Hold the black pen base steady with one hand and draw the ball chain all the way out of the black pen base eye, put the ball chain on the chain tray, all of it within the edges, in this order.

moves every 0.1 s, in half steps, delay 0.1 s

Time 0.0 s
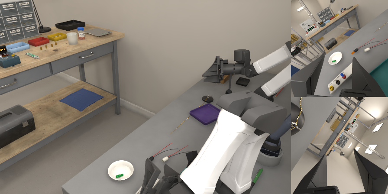C531 R578634528406516530467436430075 L508635380452521585573564526075

hold
R500494500503500497500 L502496507497504503500
R501484501504498493500 L505488515492512506500
R501468501511494483500 L510478534482524514500
R502448504519490474500 L518464557471542525500
R502432504527484465500 L523458575459556539500
R506436500531478455500 L531462591452568546460
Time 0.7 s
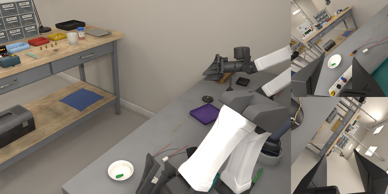C531 R578630528406519529465440427075 L509633384459523588571568516075

R512464492530474446500 L535476598451572550460
R518494486527470441500 L538496597450576552464
R522524485525468437500 L540512596453576554500
R523544483524464438500 L535524595454576559500
R523554483526460439500 L534530593459576563500
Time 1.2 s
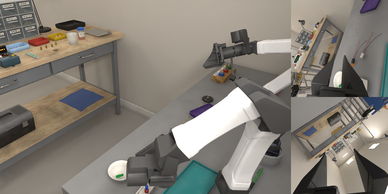C531 R577620529409534522466463413075 L515628401490536593547584472023

R525556485527458444500 L530534592463578567500
R523550486530454446500 L524534592469578569500
R524546489530450449500 L521534592472580572500
R522540491530448452500 L520530594478580575500
R522536491529446456500 L520526594482582576500
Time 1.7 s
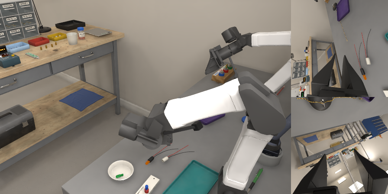C531 R579627528417556509478483404075 L523631418517552584500585447023

R522532491528442458500 L518524595486584574500
R521528489528440461500 L518526595489584574500
R521524489525438463500 L521528595492584571500
R521522489524436465500 L527530592493586570500
R521524489523434466500 L531532593495588568500
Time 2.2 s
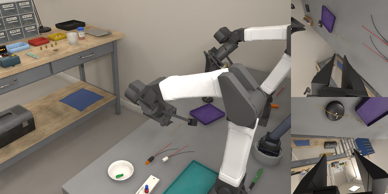C531 R581632527429571495504498400075 L528633436531564570446572457023

R521528489520434469500 L533532595497588568500
R521532489519432471500 L534536596502590566500
R521534489516430474500 L534540596504590566500
R518538489514428475500 L535546595507590566500
R515542489512428478500 L537552593509592565500
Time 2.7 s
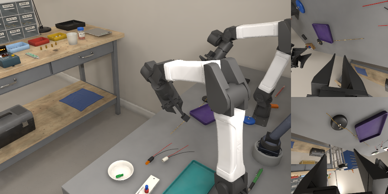C531 R583637525444581481536503407075 L536637454537575555412548494023

R514548491510428480500 L538558589511592565500
R512554492508428483500 L538562583514592564500
R511560494506434487500 L536572573515588560500
R510564495507442490500 L531582564515580555500
R506560500505454494500 L521584554513566545500
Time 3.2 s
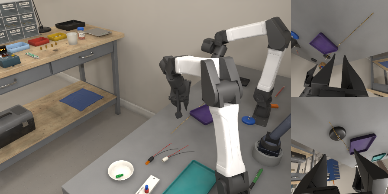C531 R585646523462586466566499424075 L545645468536583543411518541023

R506556500 L508580548514548535500
R506550497 L498564541512532525500
R506540497 L493546529
hold
hold
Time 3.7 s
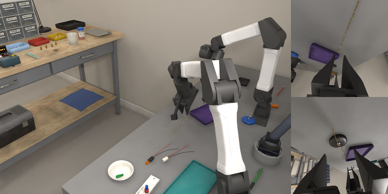C531 R586653523468587462576499435075 L547654474533585540421502561023

R499516501 L499526504
R503520500506496500500 L501530501
R506526500507496501500 L504538501497504503500
R507536498510496504500 L510550504497506503500
R504542498513496506500 L514562505
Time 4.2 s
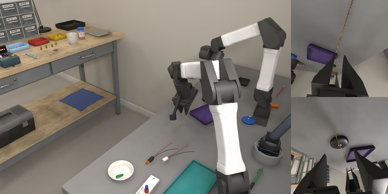C531 R586655523468587463576501435075 L547655475532585541422499562023

R496542496515496508500 L517570505497508503500
R486540495515496511500 L517574505
R478534494 L512570505
R476528491 L506562505
R477522493 L502552507
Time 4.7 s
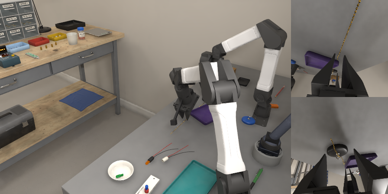C531 R586662520467588465578504437075 L549663475533586539423500564023

R481514494 L500542506
hold
hold
hold
R500504500504502498481
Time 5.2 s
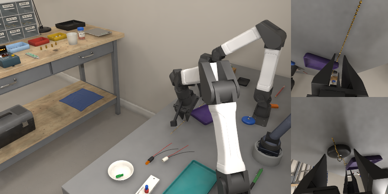C531 R583664520465587467578507437075 L549664476533586539423500564023

hold
hold
R500502500504500501494
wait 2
L502540504500502503487
hold
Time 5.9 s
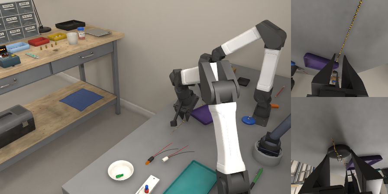C531 R583664519465588467577507437059 L549664476533586539423500564023

hold
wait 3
L504538496
L505536494496502502497
L505534494
L505534494496502502497
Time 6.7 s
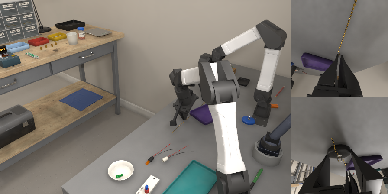C531 R583664519465588467577507437059 L548664477532585541423498564004

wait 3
L504530490
L502524491
L500514494
L497502497
L492488500
L486476506
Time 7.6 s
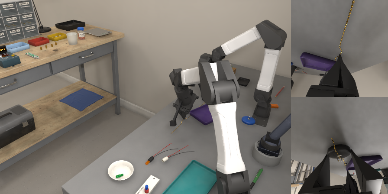C531 R583664519465588467577507437059 L548663477532585542423497564000

L475470512
L464468516
L448470512
L432478503
L423486492
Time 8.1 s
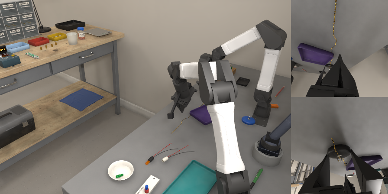C531 R583664519465588467577507437059 L544656482531585543424495565000

L420492481
L422496469
L427498461
L430500452
L434504448
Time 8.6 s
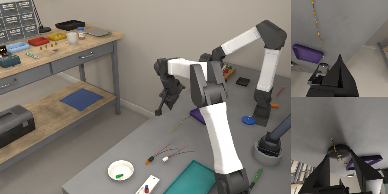C531 R583664519465588467577507437059 L530652480529586542423496563000

L435506446
L440504447
L450502454
L463502461
hold
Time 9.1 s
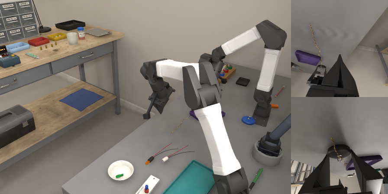C531 R583664519465588467577507437059 L518653472530586541422497563000

hold
L504500487
hold
L507500490498504496523
L514502488497502497500
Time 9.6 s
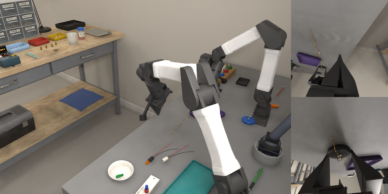C531 R583664519465588467577507437059 L516653470530586540424497564000

L522506488496502499500
L542512484492500500500
L560514482490498505500
L574508484489498509500
L585502491489498515500
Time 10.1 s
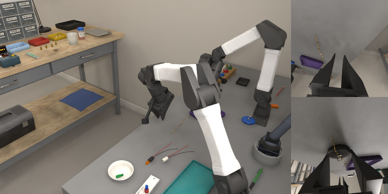C531 R583664519465588467577507437059 L521657467533588535424503565023

L583496492491496519500
L573498491491494519500
L559500489492492517500
L542500490495490514500
L524496495
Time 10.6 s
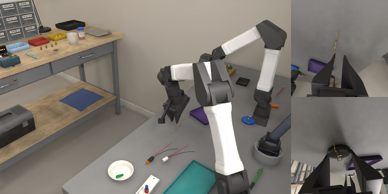C531 R583664519465588467577507437059 L536659464528592527425504566023

L508490500502492510500
hold
hold
R500504500503500500500 L500488508
L506494511507498504500
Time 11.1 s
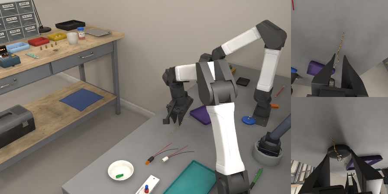C531 R583664519465588467577507437059 L538660464524594525423503564023

L513506515509498505500
L521518519512498505500
L526526519512498505500
L522528520
L515524522
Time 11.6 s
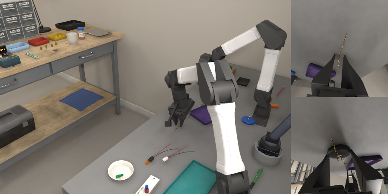C531 R583664519465588467577507436059 L540664464523594526423501563023

R500500500500500500500 L500500500499500499500
L499500499499502499500
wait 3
L503512500
L503522500499502499497
L503524500
hold
L503524500499502499496
hold
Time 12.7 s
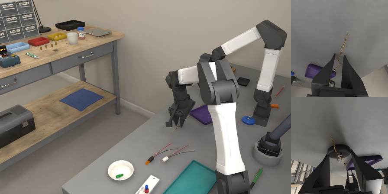C531 R584664519465588467577507436059 L540664464523594527422501563023

L503524497497502497497
hold
L504524496497502497497
hold
L505524494497502497497
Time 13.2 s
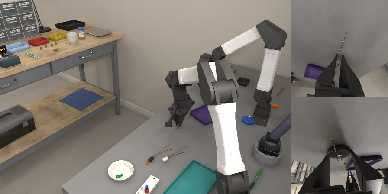C531 R584664519465588467577507436059 L539664465522593528422500563013

hold
L505524491494502497497
hold
L507524490494502497497
hold
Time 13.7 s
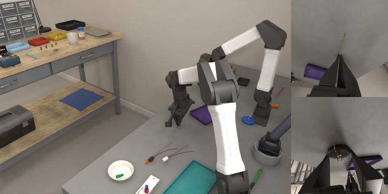C531 R584664519465588467577507436059 L539664465522593529422499563004

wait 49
L507518490
L505512491
L504502493
L501492496
L499480499
L497468503
L495464506
L496466504
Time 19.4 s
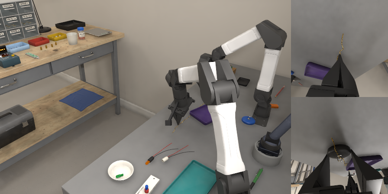C531 R584664519465588467577507436059 L539662466522593528422499563000

L496474502
L497484497493502496500
L498494493
L498502493
hold
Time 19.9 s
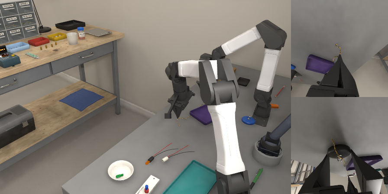C531 R584664519465588467577507436059 L538655468522593529422498563000

hold
hold
hold
hold
hold
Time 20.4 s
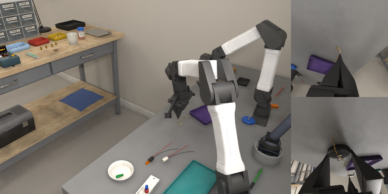C531 R584664519465588467577507436059 L538655467522594527423500563000

hold
hold
hold
hold
hold
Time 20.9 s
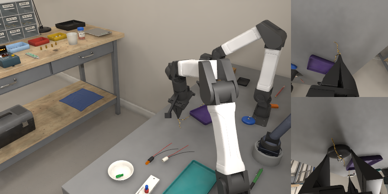C531 R584664519465588467577507436059 L538655467522594527423500563000

hold
hold
hold
hold
hold
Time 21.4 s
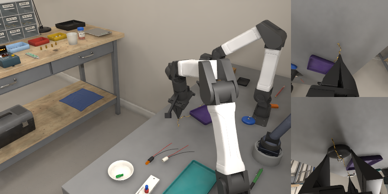C531 R584664519465588467577507436059 L538655467523594527423500563000

hold
hold
hold
hold
hold
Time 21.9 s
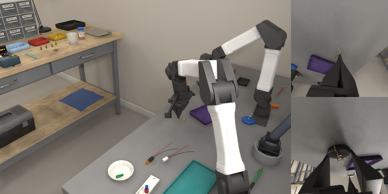C531 R584664519465588467577507436059 L538655467523594527423500563000

hold
hold
hold
hold
hold
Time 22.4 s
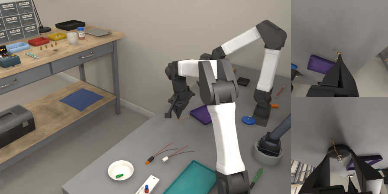C531 R584664519465588467577507436059 L539655467523594527423500563000

hold
hold
hold
hold
hold
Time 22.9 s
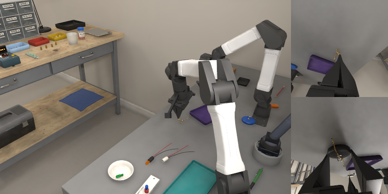C531 R584664519465588467577507436059 L539655467523594527423500563000

hold
hold
hold
hold
hold
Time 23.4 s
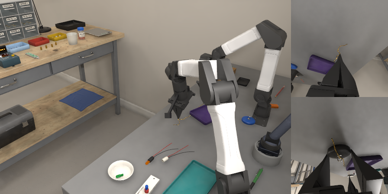C531 R584664519465588467577507436059 L539655467523594527423500563000

hold
hold
hold
hold
hold
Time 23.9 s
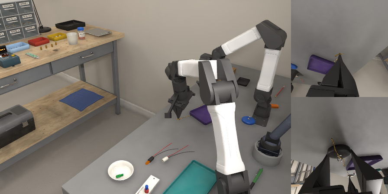C531 R584664519465588467577507436059 L538655467523594527423500563000

hold
hold
hold
hold
hold
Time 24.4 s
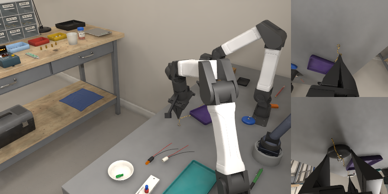C531 R584664519465588467577507436059 L538655467523594527423500563000

hold
hold
hold
hold
hold
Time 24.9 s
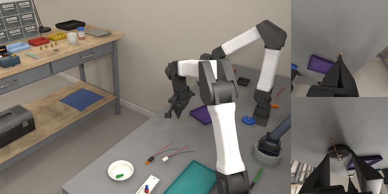C531 R584664519465588467577507436059 L538655466523594527423500563000

hold
hold
hold
hold
hold
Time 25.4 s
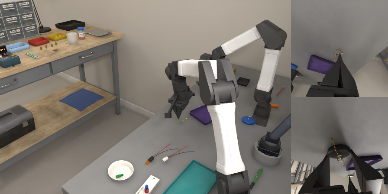C531 R584664519465588467577507436059 L538655466523594527423501563000

hold
L487506505
L481506509
L464504516
L447502519
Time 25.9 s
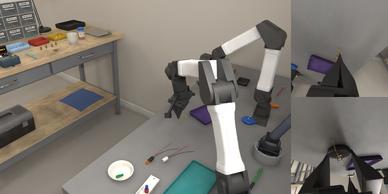C531 R584664519465588467577507436059 L538655467523594527423500564000

L431500519
L421500512
L419498499
L420500487
L422502472
